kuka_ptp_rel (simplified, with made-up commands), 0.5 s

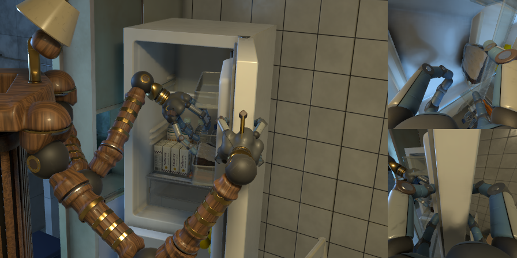R joints 40 50 -8 100 -71 94 -75, 669 -312 1776, 27 96 0, 68 -19 -71, 103, tips 0 -61 178, 61 2 178, 2 62 178, -60 -1 178. L joints -79 70 46 134 -56 -100 3, 625 -35 1716, 80 -20 -56, -56 -59 -59, 98, tips 0 105 179, 11 0 169, -1 -12 169, -100 0 179. Torso joints 723. Camera 220 -1789 2267, 19 94 -29, 98 -19 4

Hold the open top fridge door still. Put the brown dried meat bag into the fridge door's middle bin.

R: GRIP(88.2)
L: PTP_REL {A1 2.31, A2 0.83, A3 -1.50, A4 -2.05, A5 -2.69, A6 -5.50, A7 -0.67}
L: GRIP(96.2)
